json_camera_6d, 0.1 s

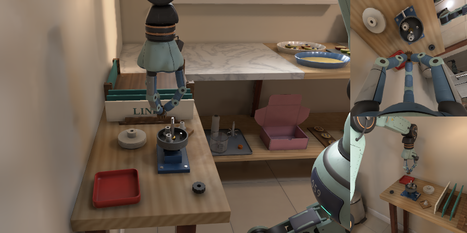R -32 -24 642, -1 88 47, 58 39 -71, 9, tips 0 -12 146, 12 7 145, -9 6 146. Base. Camera 456, 1 -88 -47
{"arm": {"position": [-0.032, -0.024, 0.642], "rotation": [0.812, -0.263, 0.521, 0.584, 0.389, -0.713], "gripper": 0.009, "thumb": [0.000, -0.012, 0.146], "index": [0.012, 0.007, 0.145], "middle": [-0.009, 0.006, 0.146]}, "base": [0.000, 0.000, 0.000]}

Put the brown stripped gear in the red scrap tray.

{"arm": {"position": [-0.071, -0.008, 0.612], "rotation": [0.812, -0.260, 0.523, 0.584, 0.387, -0.714], "gripper": 0.000, "thumb": [0.000, -0.003, 0.142], "index": [0.005, 0.003, 0.142], "middle": [0.000, -0.002, 0.140]}, "base": [0.000, 0.000, 0.000]}
